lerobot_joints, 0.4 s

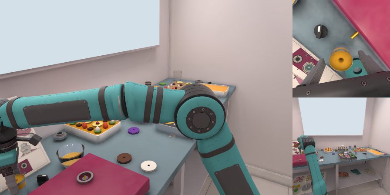R joints -43 21 75 0 83 -31, 652 553 71, 0 0 -100, -96 27 0, 82. Base. Camera -16 603 524, 69 -64 -33, -68 -73 -2
{"j1.pos": -43.1, "j2.pos": 21.2, "j3.pos": 75.5, "j4.pos": -0.1, "j5.pos": 83.3, "j6.pos": -31.4, "grip.pos": 75, "forward.pos": 0.0, "left.pos": 0.0, "turn_left.pos": 0.0}

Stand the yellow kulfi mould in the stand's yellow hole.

{"j1.pos": -43.1, "j2.pos": 21.2, "j3.pos": 76.3, "j4.pos": -0.1, "j5.pos": 82.5, "j6.pos": -31.5, "grip.pos": 75, "forward.pos": 0.0, "left.pos": 0.0, "turn_left.pos": 0.0}
